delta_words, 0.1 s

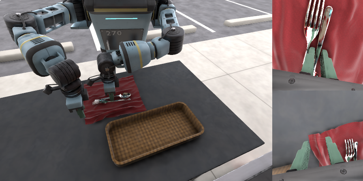R -221 484 341, -1 100 0, -28 0 96, 35. L -117 538 471, 1 100 0, -19 0 98, 14. Base. Camera 552, 1 72 69, 100 -2 0

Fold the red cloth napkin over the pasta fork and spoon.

R right 0 L up 1 tipaway 0 open 8
